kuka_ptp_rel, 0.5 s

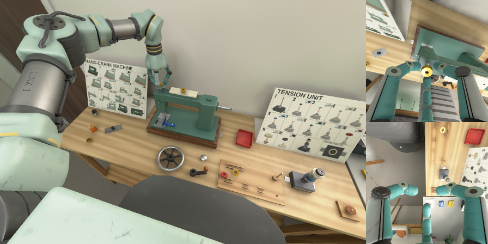R joints 147 74 -122 132 -105 120 -134, 304 -349 397, 0 0 -100, 86 -51 0, 40, tips 0 -28 133, 24 14 133, -24 14 133. L joints 103 33 -111 66 -104 98 -43, 615 278 280, 0 -1 -100, 73 -69 1, 31, tips 0 24 146, 20 -12 147, -20 -12 146. Torso joints 462. Base. Head 16 51. Camera 100 20 693, 61 17 -77, 27 -96 0

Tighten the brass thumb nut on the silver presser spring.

R: GRIP(40.3)
L: PTP_REL {A1 -1.69, A2 0.10, A3 3.52, A4 -0.75, A5 -3.55, A6 2.92, A7 58.39}
L: GRIP(31.2)
